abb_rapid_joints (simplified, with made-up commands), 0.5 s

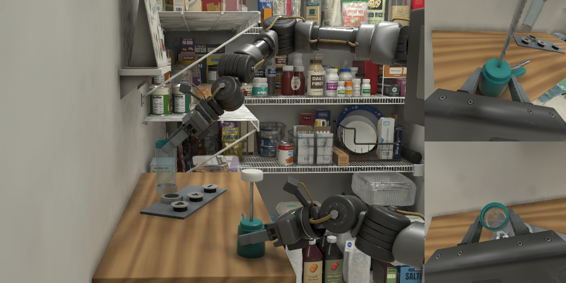R joints 99 36 -119 95 -34 -35 -43, 721 -258 182, 77 4 -64, 5 -100 0, 55. L joints 3 9 -27 109 -15 -37 -165, 533 32 41, 76 -54 -37, -58 -81 0, 58. Torso joints 789. Camera 670 1042 415, -5 -98 -17, -100 5 0
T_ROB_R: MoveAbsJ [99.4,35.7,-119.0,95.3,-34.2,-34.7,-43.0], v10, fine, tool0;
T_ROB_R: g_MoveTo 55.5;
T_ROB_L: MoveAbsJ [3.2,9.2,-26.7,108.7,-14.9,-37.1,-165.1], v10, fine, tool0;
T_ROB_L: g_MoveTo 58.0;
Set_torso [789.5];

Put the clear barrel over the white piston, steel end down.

T_ROB_R: MoveAbsJ [106.8,31.2,-115.2,110.3,-45.1,-36.5,-32.7], v300, fine, tool0;
T_ROB_R: g_MoveTo 45.5;
T_ROB_L: MoveAbsJ [3.2,9.1,-26.7,108.7,-15.0,-37.1,-165.1], v10, fine, tool0;
T_ROB_L: g_MoveTo 48.0;
